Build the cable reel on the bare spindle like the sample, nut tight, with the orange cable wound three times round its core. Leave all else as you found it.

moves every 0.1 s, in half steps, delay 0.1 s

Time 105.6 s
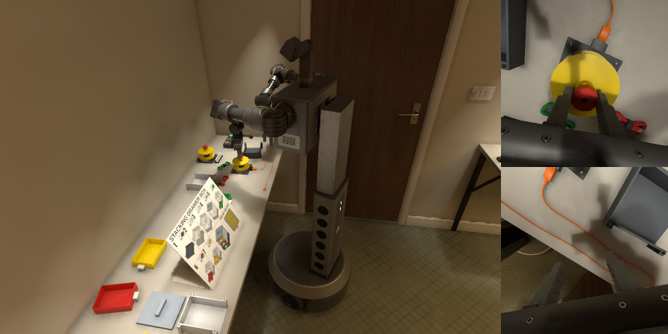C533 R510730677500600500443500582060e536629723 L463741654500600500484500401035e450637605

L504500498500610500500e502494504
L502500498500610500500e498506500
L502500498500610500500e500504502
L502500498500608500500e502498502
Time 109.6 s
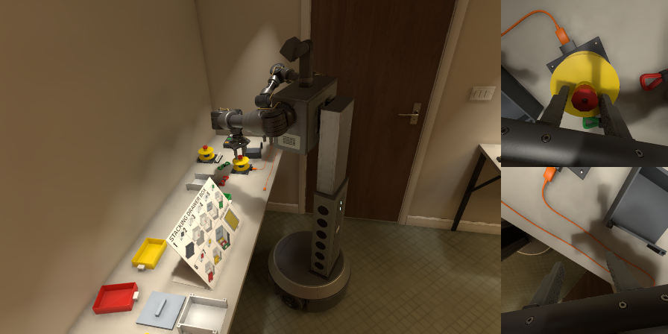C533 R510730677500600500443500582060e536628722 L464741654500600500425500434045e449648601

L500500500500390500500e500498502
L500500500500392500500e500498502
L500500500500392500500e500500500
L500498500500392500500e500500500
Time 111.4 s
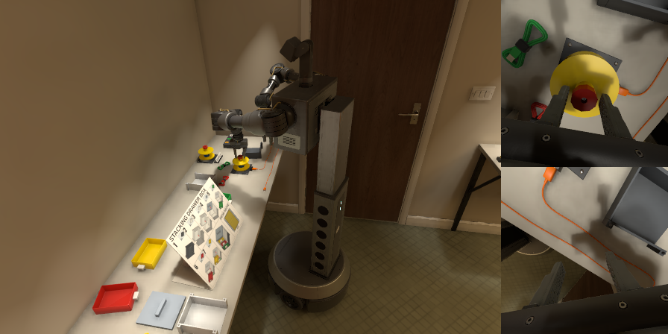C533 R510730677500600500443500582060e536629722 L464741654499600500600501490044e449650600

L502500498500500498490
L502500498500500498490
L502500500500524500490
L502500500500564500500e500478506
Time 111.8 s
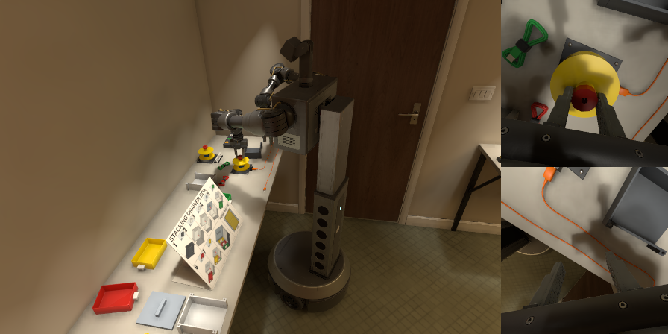C533 R510730677500600500443500582060e536629722 L463741654500600500599500489034e449650600

L502500500500594500500
L502500500500606500500
L502500500500610500500
L502500500500610500500
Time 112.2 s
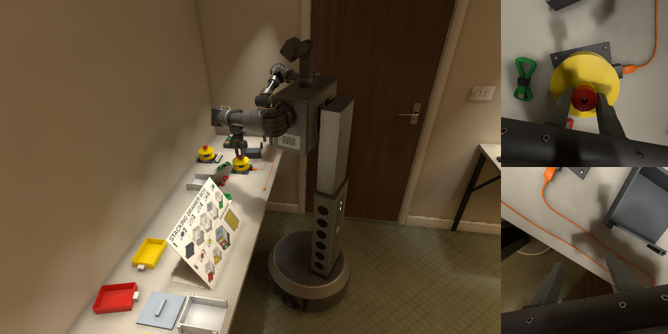C533 R510730677500600500443500582060e536629722 L463741654500600500572501431034e449645602

L502500500500608500500e506470514
L502500500500608500500
L502500500500608500500
L502500500500608500500
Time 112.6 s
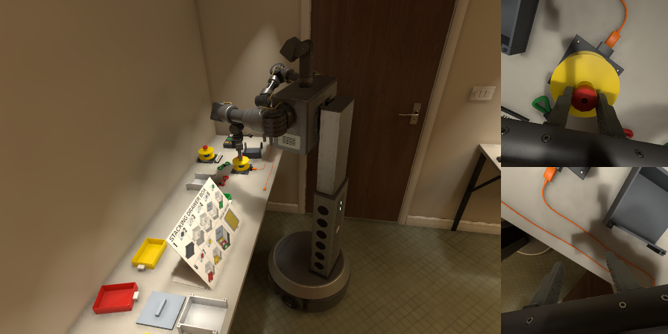C533 R510730677500600500443500582060e536629722 L463741654500600501504501400034e450639604

L502500498500610500500
L502500498500610500500e504488506
L502500498500610500500e500498500
L502500500500608500500e500506502
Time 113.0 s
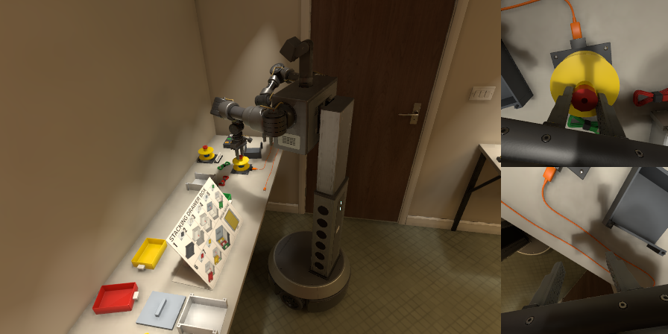C533 R510730677500600500443500582060e536628722 L463741654500600500433501426034e451635606

L502500500500608500500e502502502
L502500500500608500500e502502504
L502500500500608500500e502500504
L502500498500608500500e500502502
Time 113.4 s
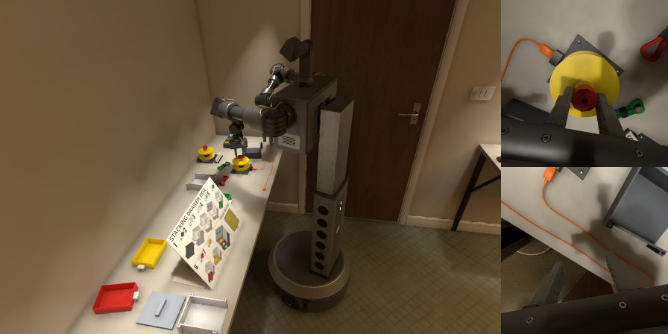C533 R510730677500600500443500582060e536628722 L463741654501600500400501493034e451635606

L502500498500608500500e502498504
L502500498500608500500e500500498
L502500498500608500500e500502500
L502500498500608500500e498506496
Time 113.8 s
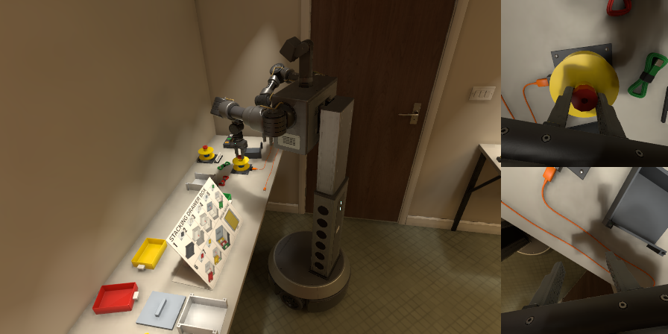C533 R510730677500600500443500582060e536629722 L463741654500600500423500564034e452635606

L502500500500610500500e502500500
L502500500500612500500
L502500500500592500500
L500498498500552500490
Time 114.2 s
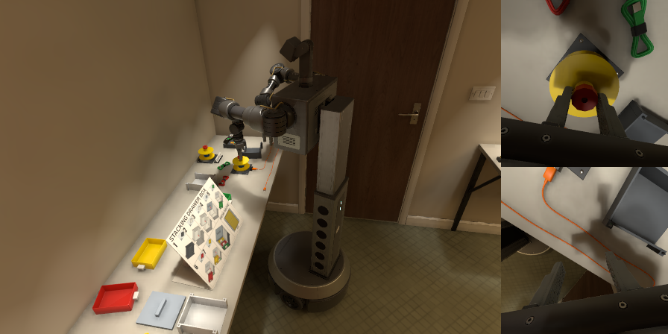C533 R510730677500600500443500582060e536629722 L464741654500600500486500599036e452634606

L500498498500518500490
L500498498500504500490
hold
hold
hold
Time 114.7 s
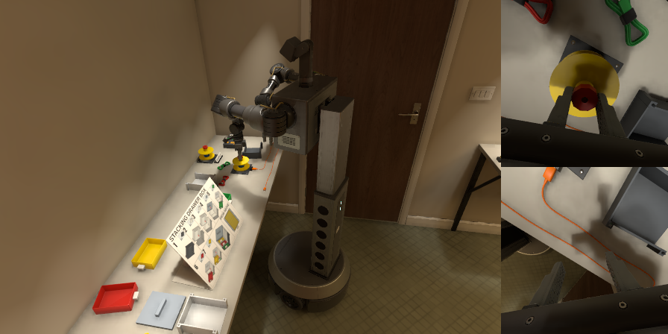C533 R510730677500600500443500582060e536629722 L464741654500600500500500600034e453632607

hold
hold
L500498500500500500518
hold
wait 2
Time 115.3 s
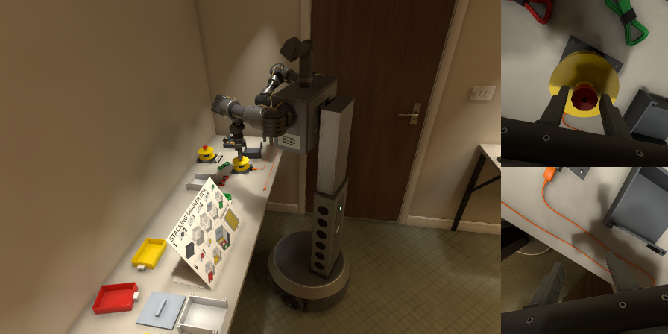C533 R510730677500600500443500582060e536629722 L464741654500600500500500600052e453632607

L500498500500498500500
L500488500500490500500
L500474498500480500500
L500458500500470500500
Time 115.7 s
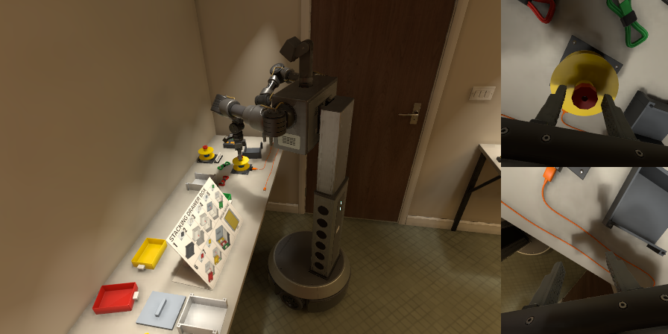C533 R510730677500600500443500582060e536629722 L464739654500600500495500600052e452632607

L500450500500464500500
L500456500500468500500
L500468498500476500500
L500482500500486500500
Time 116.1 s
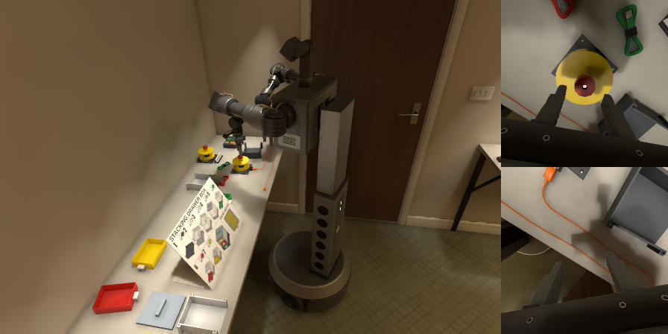C533 R510730677500600500443500582060e536629722 L464730654500600500473500596052e450627605

L500494500
hold
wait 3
L500502500
hold
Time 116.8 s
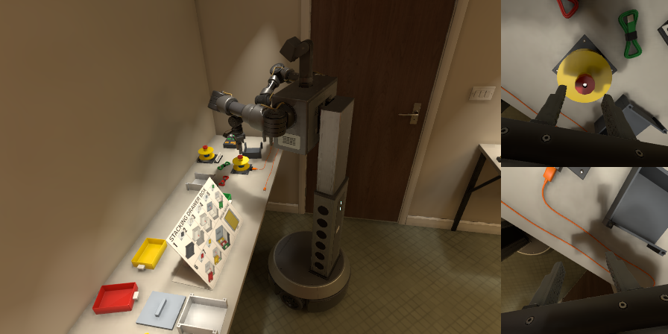C533 R510730677500600500443500582060e536629722 L464729654500600500469500595052e450626604

hold
hold
B500500505
B500500518
B500500537
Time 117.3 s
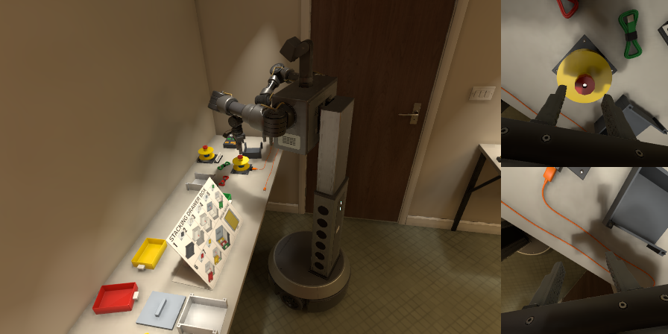C533 R510730677500600500443500582060e535629722 L463729654500600500469500595052e450626604

R496500496 L496500496 B500500552
B500500560
L496500494 B500500561
B500500554
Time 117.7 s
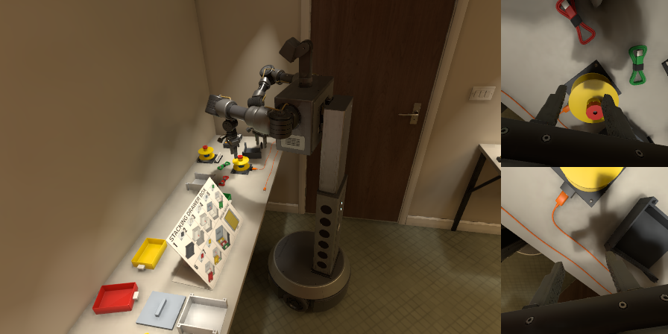C533 R497730668500600500432500574060e516629717 L454729639500600500456500590052e447626588

B500500539
L506498504 B500500520
R504500504
L502500506
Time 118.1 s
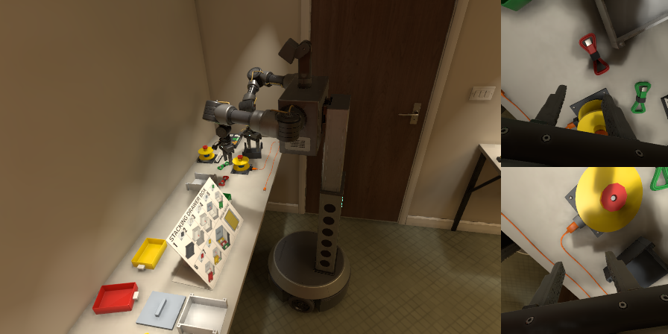C533 R486730658500600500424500565060e499629709 L447729624500600500445500584052e447626572

hold
hold
hold
L518502488500492500480
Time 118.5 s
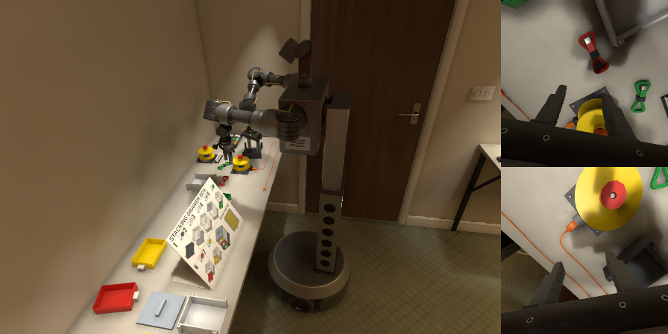C533 R487730659500600500424500565060e499629709 L448729625500600500446500584052e447626573

L538504478500484500500
L562506464500476500500
R498500500500500500492 L580508452500470500500
R484500494500494500500 L590510444500464500500
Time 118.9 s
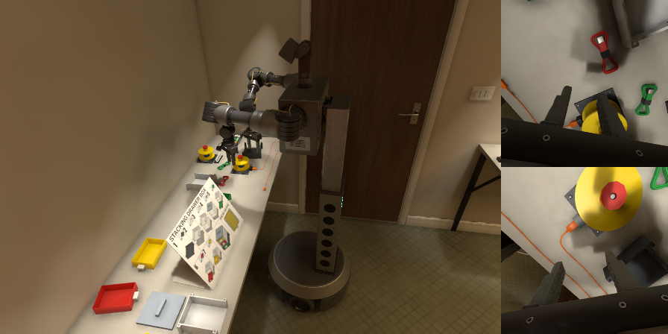C533 R487730659500600500424500565060e499629709 L455730621500600500438500578032e446627570

R466500488500488500500 L592510444500462500500
R444500484500482500500 L592512444500460498500
R430500482500480500500 L592516444500458498500
R424500480502478500500 L592522444500456500500
